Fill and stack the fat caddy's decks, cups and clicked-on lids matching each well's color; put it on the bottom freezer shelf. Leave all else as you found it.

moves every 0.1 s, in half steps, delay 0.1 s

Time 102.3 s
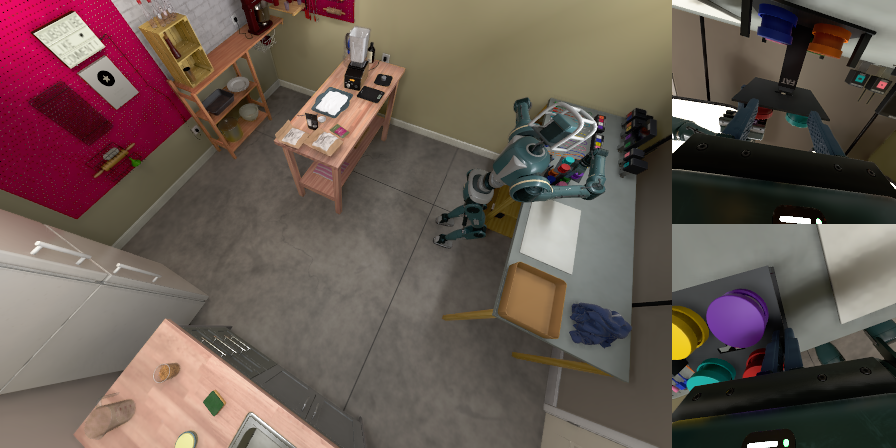C565 R887835485500600499434499425005e847781423 L878840520575500434566500575069e822791611

hold
R503504500503498497500
R506512500505496496500
R504518499
R502520499
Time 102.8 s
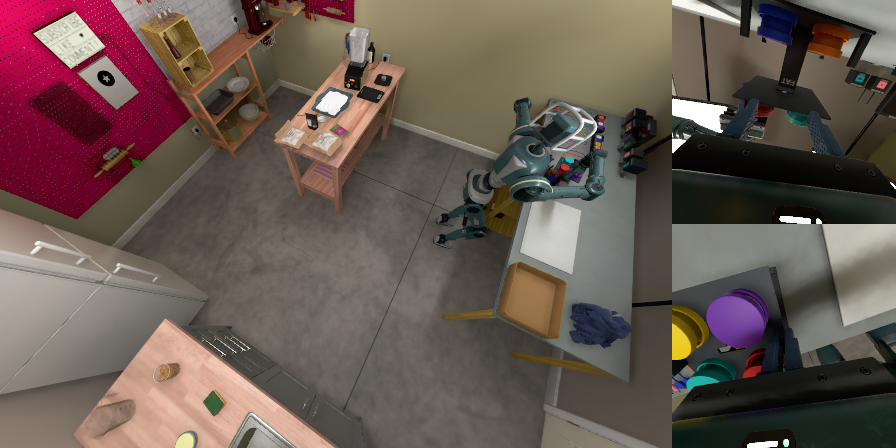C565 R887837485501600501435502424005e847782422 L878840520575500434566500575069e822791611

R500532500500500500500
R500546500
R500564500
R500582500
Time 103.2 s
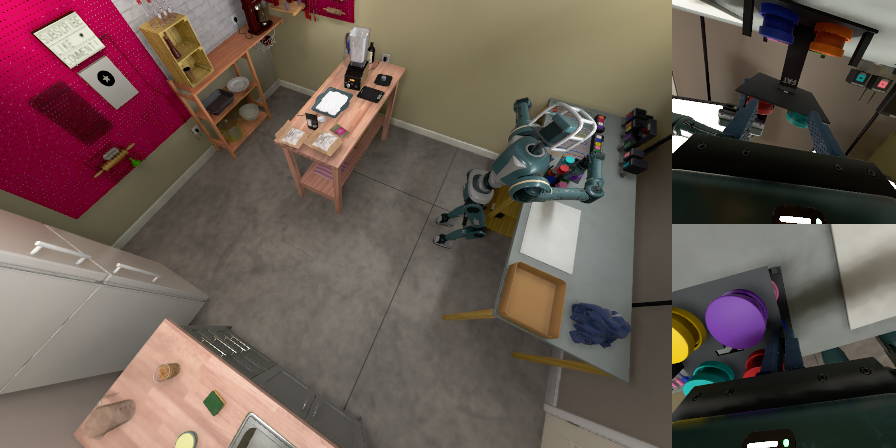C565 R887839485506600506436508424007e846783419 L877840520575500434566500575069e823791611

R499590498
R499588498
R499572498
R496554495486500512500
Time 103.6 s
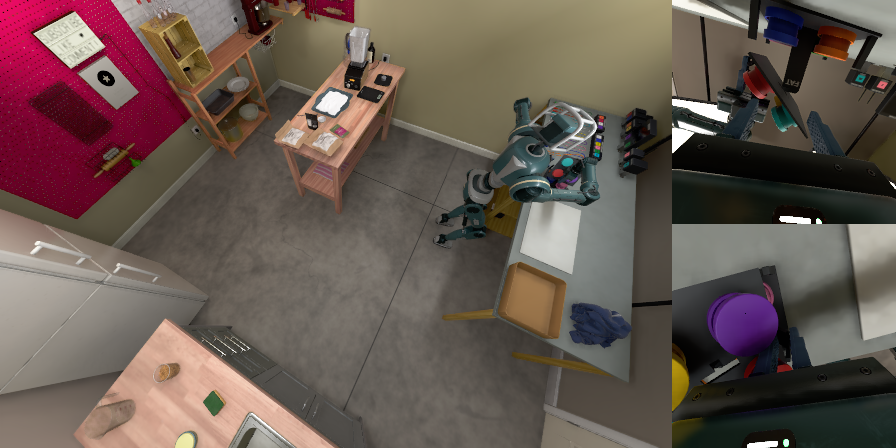C565 R888851486506600507436509424018e847790418 L877840520575500434566500575069e823791611

R492542491
R491540489486500512510
R493528488
R494506490
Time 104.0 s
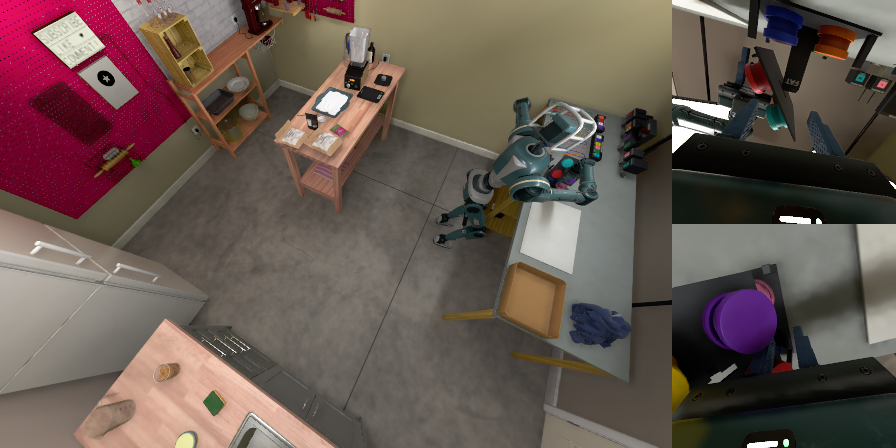C565 R888854486507600506436509424029e847791420 L877840520575500434566500575069e822791611

R492478491488502510491
R494450492
R497430497
R498428501
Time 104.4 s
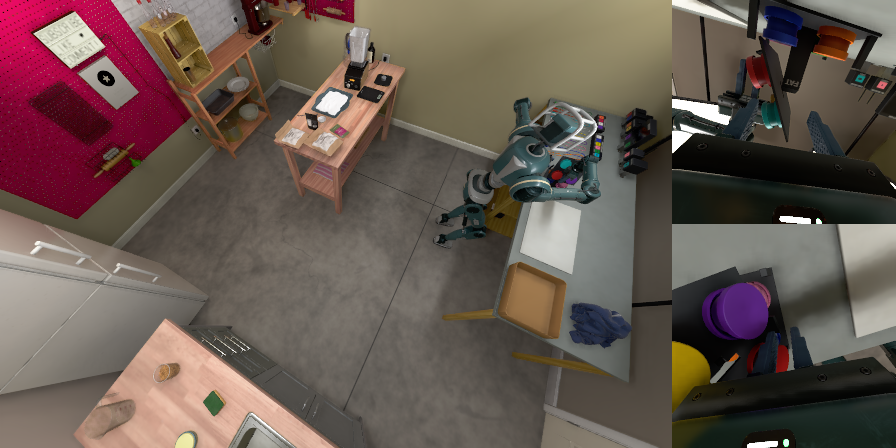C565 R887846485503600502435503424020e847788421 L878840520575500434566500575069e822791611

R500442500
R499460498
R499478498
hold
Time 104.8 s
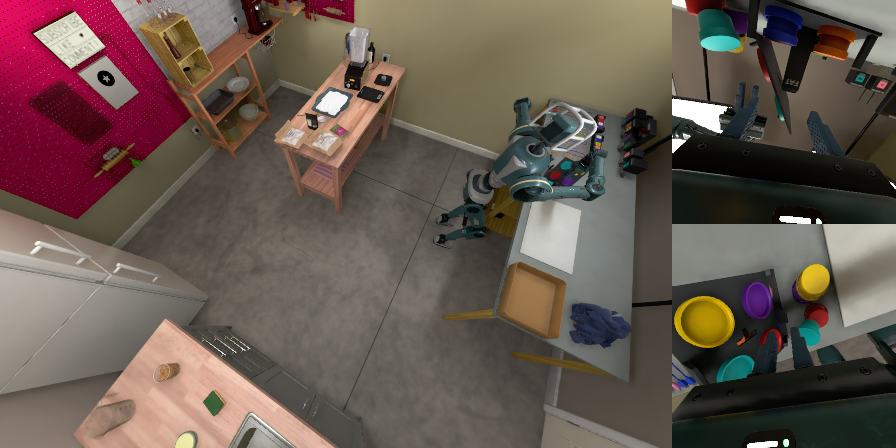C565 R887835485502600501435502424020e847782422 L878840520575500434566500575069e822791611

hold
hold
hold
hold
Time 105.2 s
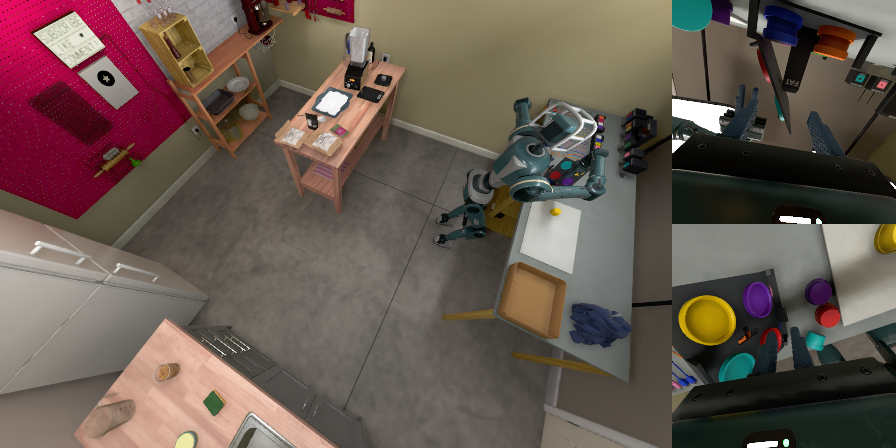C565 R887835485502600501435502424020e847781422 L878840520575500434566500575069e822791611

hold
hold
hold
hold
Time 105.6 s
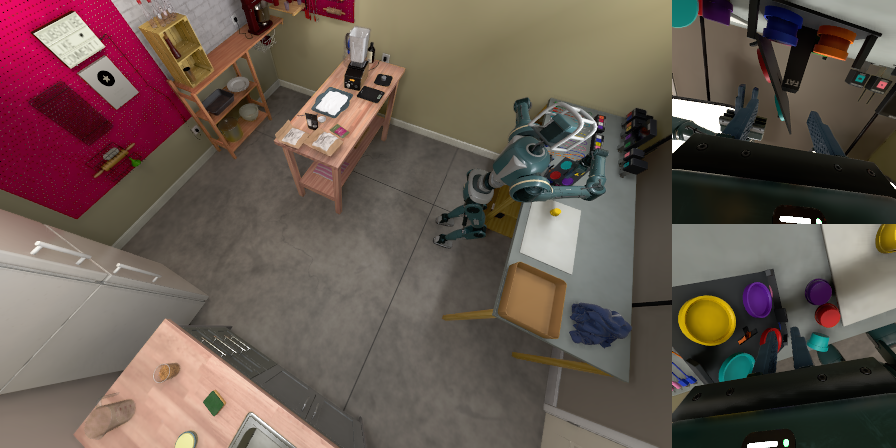C565 R887835485502600501435502424020e847781422 L878840520575500434566500575069e822791611

hold
hold
hold
hold
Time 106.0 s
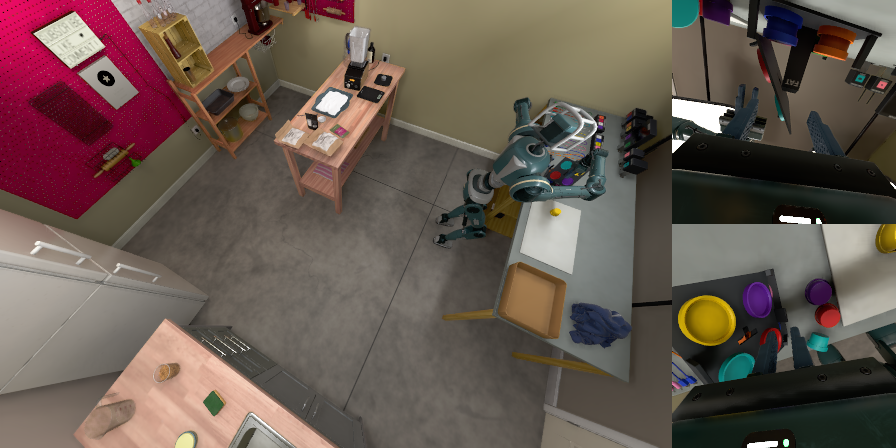C565 R887835485502600501435502424020e847781422 L878840520575500434566500575069e822791611

R501498502502500499511
R505494506509500492500
R509488511520500483500
R512484514527500480500
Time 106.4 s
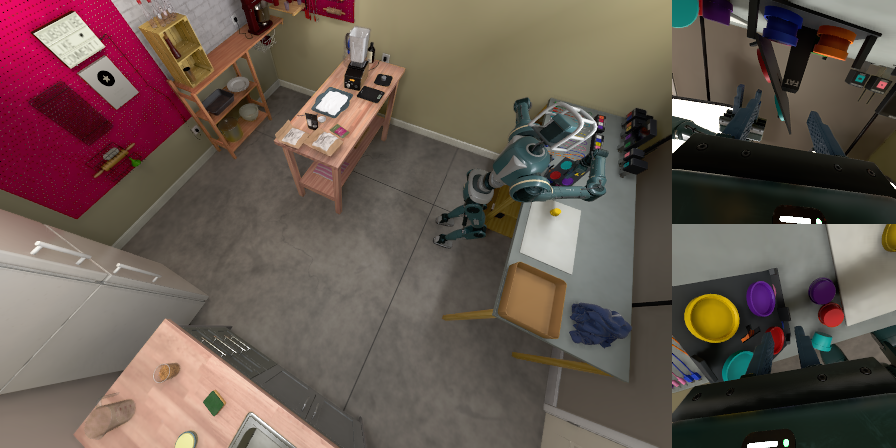C565 R888834486506600505435508424031e846781420 L878840520575500434566500575069e822791611

R512482514527500480500
R512482514526500478500
R513482515528500477500
R512480514529502478500
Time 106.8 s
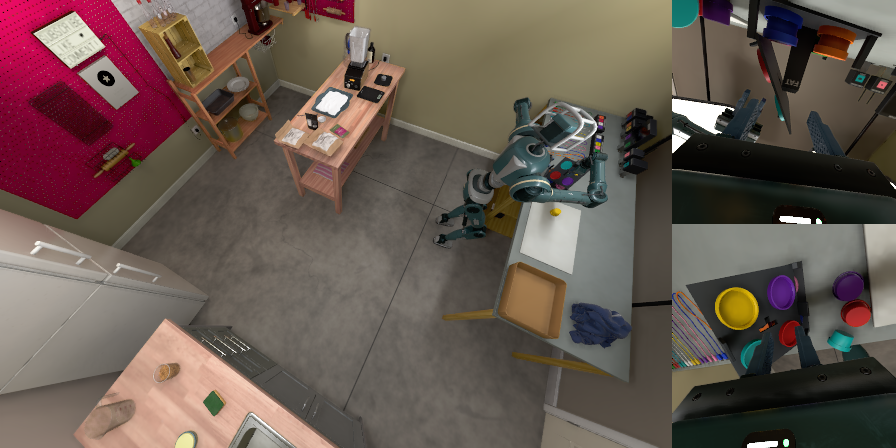C565 R891830489522595524439533428031e845782411 L878840520575500434566500575069e822791611

R512480514527502480500
R512480514526500478500
R512480514526500478500
R510478512526500478500
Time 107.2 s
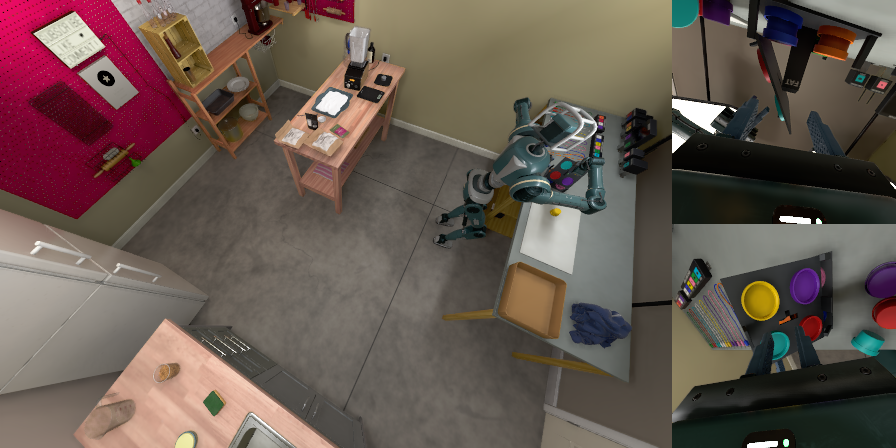C565 R893826492537583542445556437031e843785402 L878840520575500434566500575069e822791611

R510478512526500478500
R510478512526500478500
R510478512526500478500
R509478514526500478500
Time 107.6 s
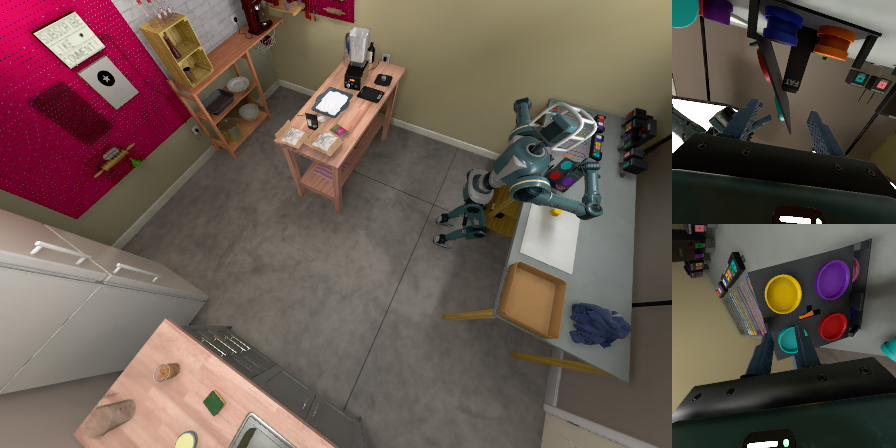C565 R896821494549567556456574450031e841791396 L878840520575500434566500575069e822791611

R508480509526500481500
R505486506517500489500
hold
hold
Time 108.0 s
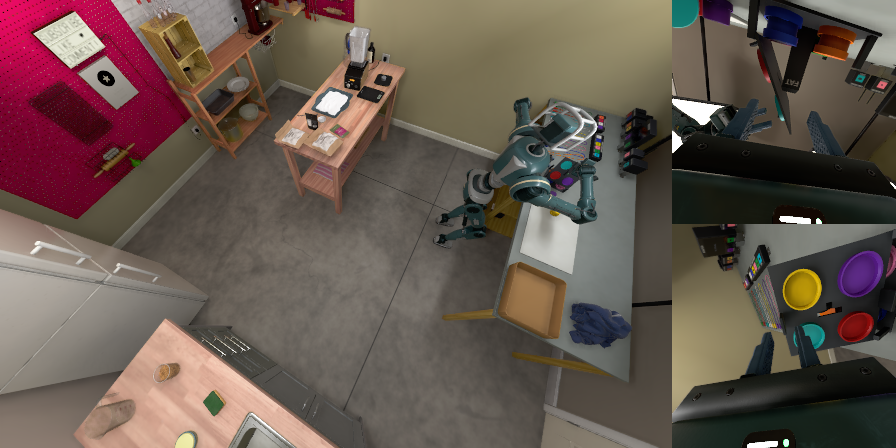C565 R897818496556552564465585461031e838797392 L878840520575500434566500575069e822791611

hold
R512510511499500498500 L501500502513504497500
R522520523 L502498506528508492500
R526524528499502498500 L504498507534512490500
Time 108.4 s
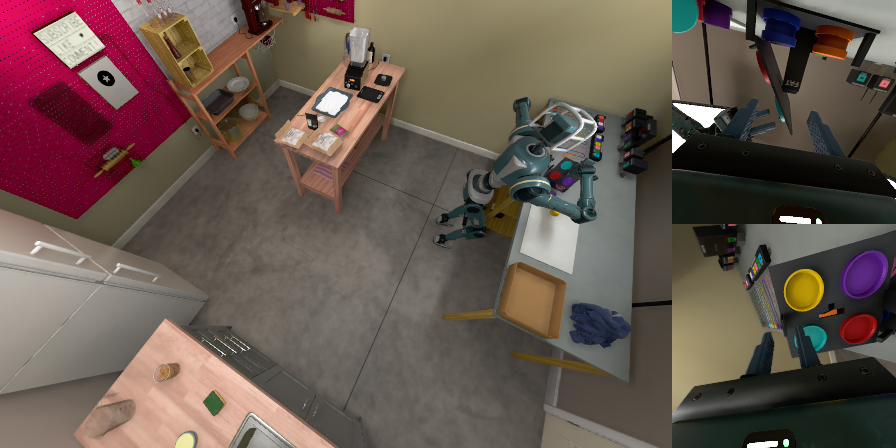C565 R899819497556552564465585461031e839798393 L878840520574503432568494573069e821791612

R526522528 L504498507534514490500
R523520525 L504498507535512489500
R518516521500500500469 L504498507535512489500
R510510512 L504498507534514490500
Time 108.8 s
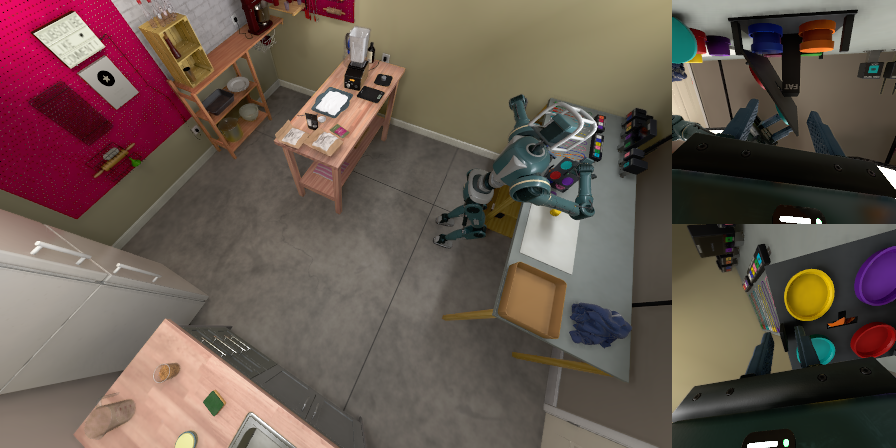C565 R904824503557552563465585461030e841800400 L879840522568515429572471563069e812787614

L504498507534514490500
L502498509535514489500
L502500509535516492500
L502500509535516492500
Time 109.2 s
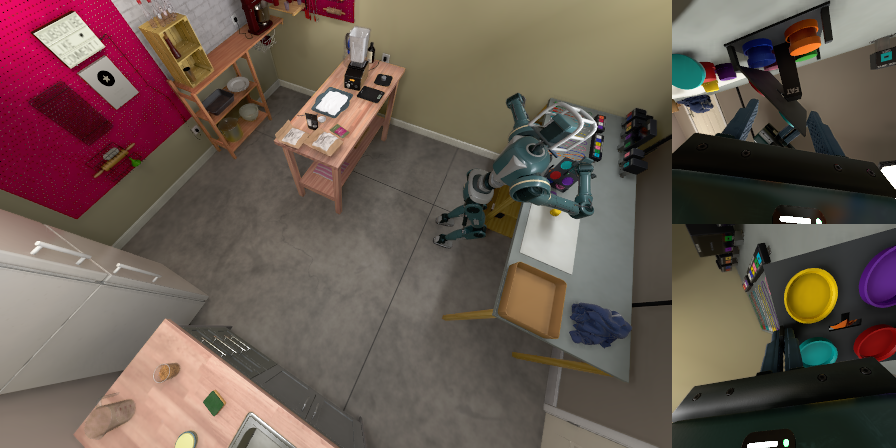C565 R905825504557552563466585461005e842801402 L879840524562529427575452545069e807785614

L504500507534516490500
Re502498499 L505498509534516490500e502482499
R500498500 L503498510532516491500e503476497
R500486500 L502500509532518491500e503482497
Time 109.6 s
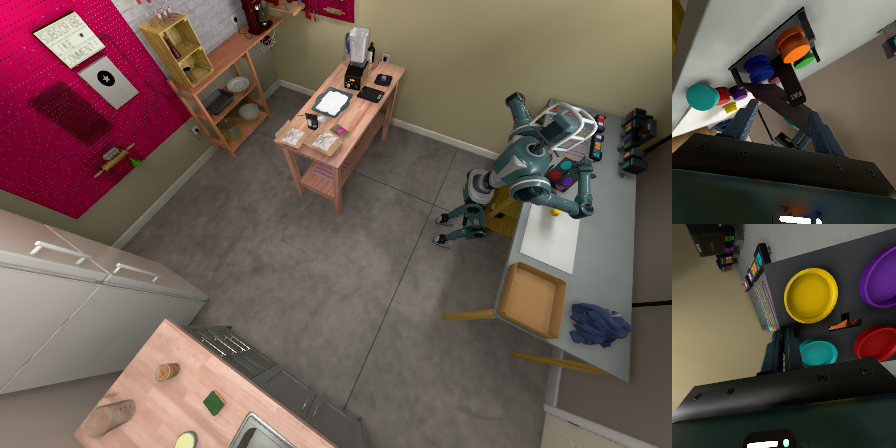C565 R905825504557552563466586461005e842801402 L880839526556543429575438522069e804783614

R499470498 L502500509530520493500e502494499
R495456491 L502498509532522494500
R492456481 L503496510532522494500
R487478469492498506500 L503498510530520493500
